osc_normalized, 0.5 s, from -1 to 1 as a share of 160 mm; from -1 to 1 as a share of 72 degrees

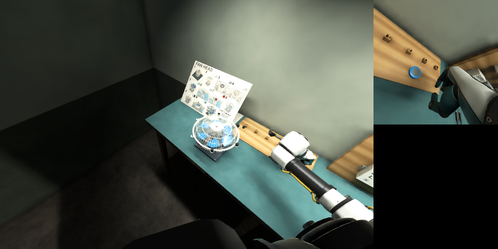R 294 -605 59, -22 -5 -97, 21 -98 0, 9, tips 17 30 106, 18 64 108, 7 44 74, -10 40 66, -21 39 59. Base. Head -15 46. Camera 78 -27 709, 67 -18 -73, -26 -97 0

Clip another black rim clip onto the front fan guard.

[-0.212, -0.329, -0.169, 0.003, -0.008, -0.083, 0.80, 0.000, 0.000, 0.000, 0.000, 0.000, 0.000, 0.000, 0.000, 0.000, 0.000, 0.000, 0.000, 0.000, 0.000, 0.000, 0.000, 0.000, 0.000, 0.000, 0.000]
